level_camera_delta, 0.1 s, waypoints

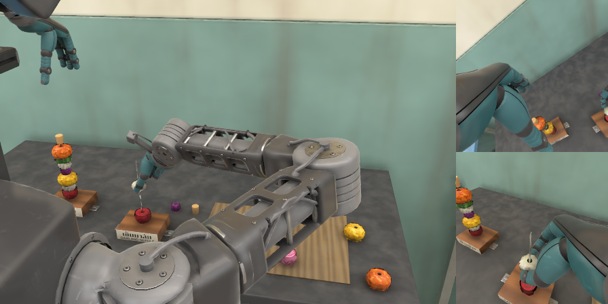R -221 544 931, -50 87 1, 3 0 100, 16, tips 16 24 124, 15 67 125, 7 44 67, -10 41 60. L -371 267 946, 0 100 0, -21 0 -98, 96, tips 15 12 123, 21 -106 124, 4 -106 125, -13 -107 122. Base. Camera 681, -1 44 90, 100 1 0

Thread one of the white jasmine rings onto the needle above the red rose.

R500552499500500500485t500504499i501496499m500500500r500501499 L500500500 B500500500
